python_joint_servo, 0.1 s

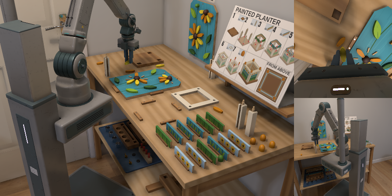R joints -14 25 -10 115 7 39 -3, 507 44 79, 1 0 -100, 4 -100 0, 19. Torso joints 469. Base. Camera -777 -992 739, 72 51 -48, 58 -82 -1
arm.servo_j([-0.237, 0.442, -0.170, 2.015, 0.119, 0.687, -0.047])
arm.gripper.move(0.019)
torso.move(0.469)
base.move(0.000, 0.000, 0.000)

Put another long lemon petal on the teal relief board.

arm.servo_j([-0.217, 0.427, -0.242, 2.054, 0.164, 0.670, 0.101])
arm.gripper.move(0.000)
